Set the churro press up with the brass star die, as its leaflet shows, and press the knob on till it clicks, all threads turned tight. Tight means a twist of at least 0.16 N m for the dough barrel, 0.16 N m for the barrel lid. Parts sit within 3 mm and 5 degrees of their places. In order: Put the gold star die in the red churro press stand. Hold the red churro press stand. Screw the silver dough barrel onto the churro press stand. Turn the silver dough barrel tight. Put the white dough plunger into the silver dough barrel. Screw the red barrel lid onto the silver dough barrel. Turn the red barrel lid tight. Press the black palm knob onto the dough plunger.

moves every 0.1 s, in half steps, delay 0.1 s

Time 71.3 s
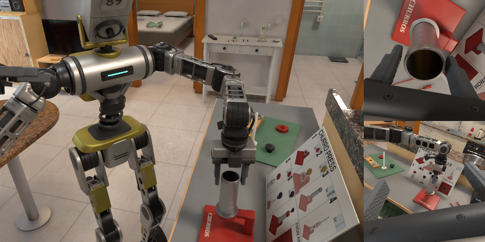C529 R421557405597511523525457414110e355621402 L536635401501600500599499511062e538585473

L500500500500392500500
L500500500500392500500e501498502
L500500500500392500500
L502498499498390501500
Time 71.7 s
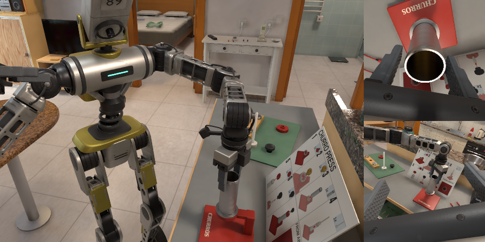C529 R421557405597511523525457414110e355621402 L536635401500600500559500580062e538586472

L500500500498416501500
L501502502500460500500
hold
hold
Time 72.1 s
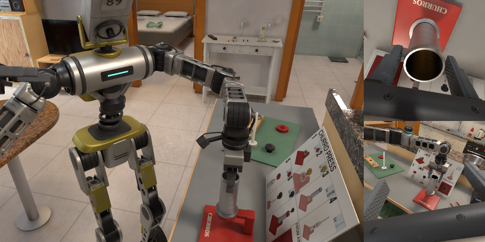C529 R421557405597511523525457414110e355621402 L536635401500600500514500599062e538587473

L500498500500502500460
L500498500500500500460
L500500500500500500490
L500500500500500500490
L500500500500508500490
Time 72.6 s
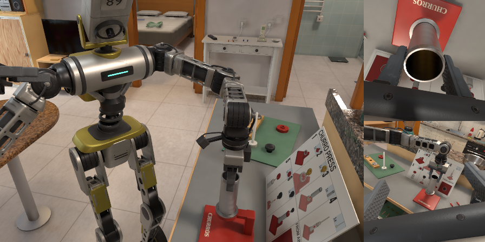C529 R421557405597511523525457414110e355621402 L536635401500600500514500599050e538587473

L500500500500546500500
L500500500500588500500
L499500498500606500500e500492500
L499500498500608500500
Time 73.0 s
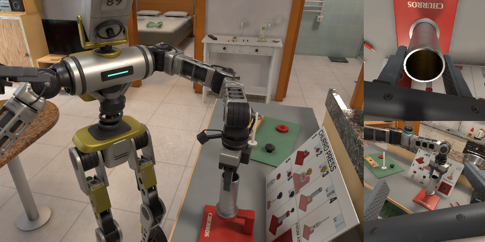C529 R421557405597511523525457414110e355621402 L536635401500600500538500593050e538587473

L499500498500608500500
L499500498500608500500
L499500498500610500500e500490496
L499500496500610500500
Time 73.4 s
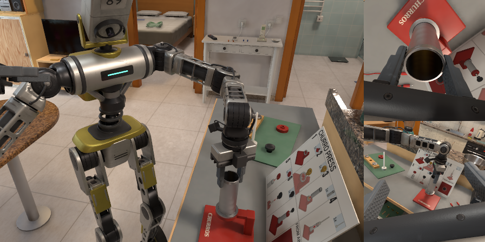C529 R421557405597511523525456414110e356621402 L536635401500600500597500525050e538586473

L499500496500608500500
L497500497500608500500
L497500497500610500500
L497500497500610500500e499492498
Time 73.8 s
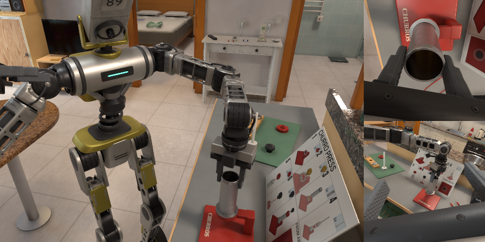C529 R421557405597511523525457414110e355621402 L536635401500600500584500446050e538585473

L497500499500608500500
L497500499500608500500
L497500499500610500500
L497500499500610500500e500494500
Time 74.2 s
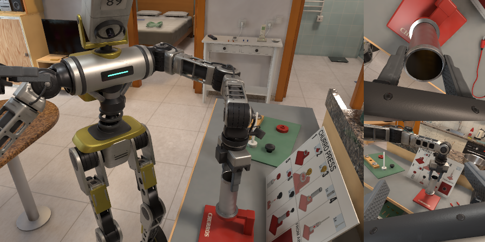C529 R421557405597511523525457414110e355621402 L536635401500600500517500401050e538584473

L497500499500608500500
L497500499500608500500
L497500499500610500500
L497500499500606500500
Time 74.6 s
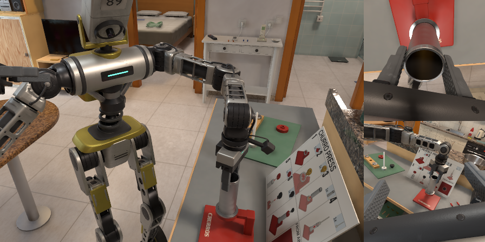C529 R421557405597511523525457414110e355621402 L536636401500600500439500421050e538584473

L497500499500580500500e501492502
L497500499500550500500
L497500499500528500500
L497500499500512500500
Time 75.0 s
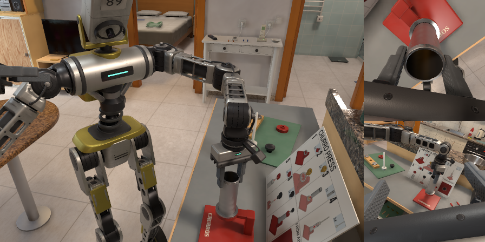C529 R421557405597511523525456414110e355621402 L536635401500600500407500464051e539583473

hold
hold
L497500499500510500500
L497500499500516500500
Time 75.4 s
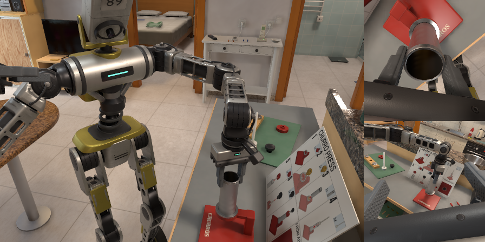C529 R421557405597511523525457414110e355621402 L536635401500600500404500472050e539583473

L497500499500512500500
hold
hold
L497500499500508500518
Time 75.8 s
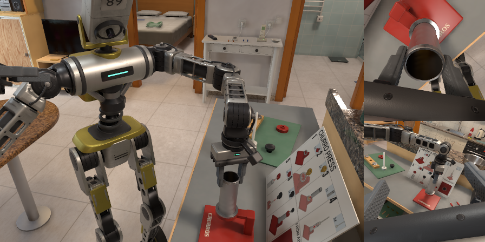C529 R421557405597511523525457414110e355621402 L536635401500600500403500476050e539583473

hold
hold
hold
L503498501
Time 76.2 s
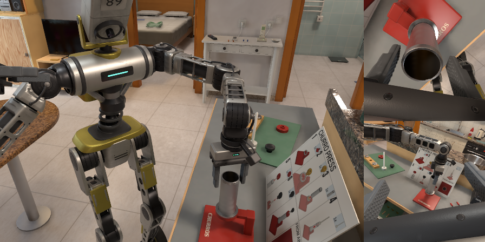C529 R421557405597511523525457414110e355621402 L535635400500600500402500479068e538583473

L501480502
L502460506
L509452535496496500500
L520454567491492499500
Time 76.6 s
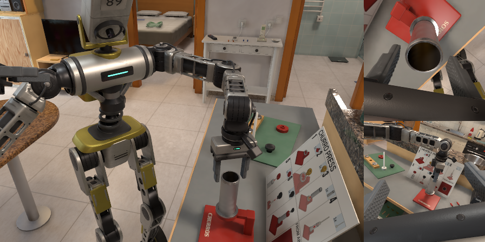C529 R421557405597511523525457414110e355621402 L536630402500600499402500480068e539581473

L529468596489486500500
L532484610487482499500e557500630
L533494616484480498500e546500641
L533496618484478498500
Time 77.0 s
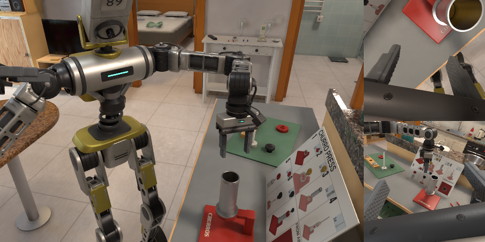C529 R421557405597511523525457414110e355621402 L542624423502599489405499469068e551580495

L533498618483476496500
L535500617483474494500
L537502617482474492500
L535502617481474490500
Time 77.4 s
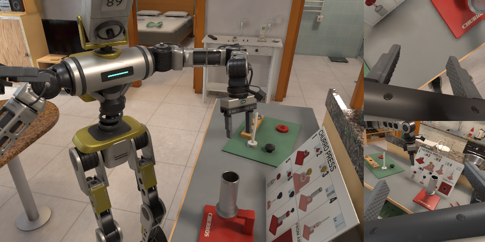C529 R421557405597511523525457414110e355621402 L550623449510597477412497452068e555581528

L535502617483474489500
L537504617485474489500
L539506616486474486500
L540508618486474486500
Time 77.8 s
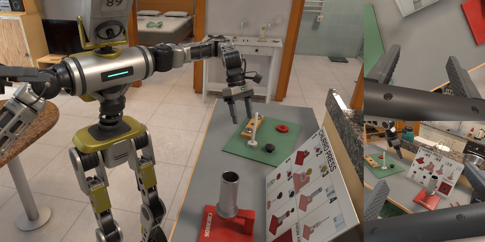C529 R421557405597511523525457414110e355621402 L558624475524591467423497436068e543579561

L540510618488474485500e389478599
L541514617490476485500e385484584
L543522614490478485500e389488563
L544530612492478486500e403492544
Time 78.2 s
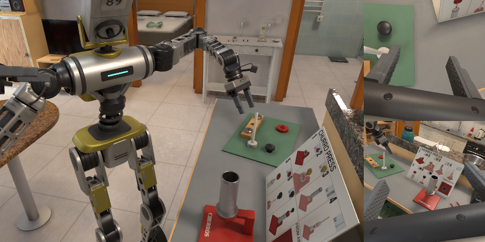C529 R421557405597511523525457414110e355621402 L566626497539585465435498424068e519575584

L543544595495482487500e435494526
L539554573496486489500e464504512
L527546541497490493500
L515532516499494496500
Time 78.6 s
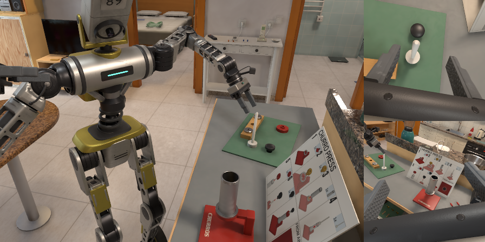C529 R421557405597511523525456414110e355621402 L576637519552578467446500416068e503574590

L505516502
hold
hold
L510514494500498500500
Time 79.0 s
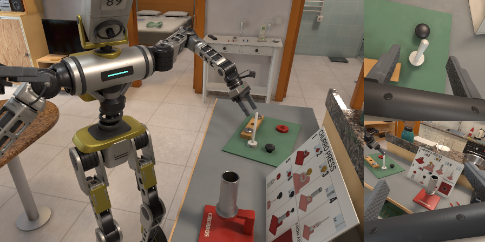C529 R421557405597511523525457414110e355621402 L578640520554578467447500415068e504575590

L522530489
L526538485
L525536486
L518526491
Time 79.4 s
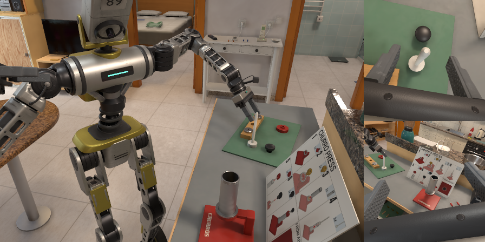C529 R421557405597511523525457414110e355621402 L582646517554578467448500414068e509577588

L512516493e517512493
hold
hold
hold
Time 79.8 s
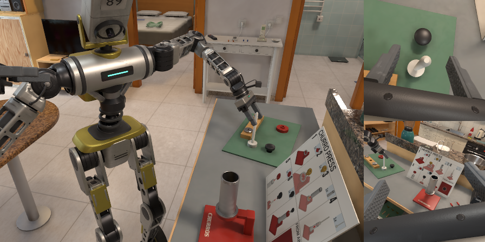C529 R421557405597511523525457414110e355621402 L584649516554578467448500415068e514579586

L500500500501500502460
L500500500501500502460
L500500500500500500460
L500500500500500500469
hold
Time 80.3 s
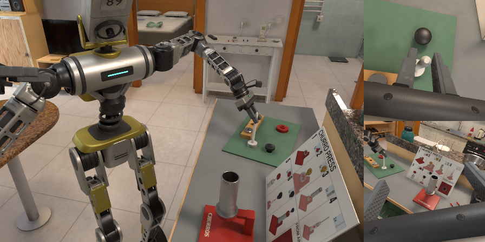C529 R421557405597511523525457414110e355621402 L584649516553578468448500414022e514579586

hold
L500490500
L499470498
L492448480500504500500
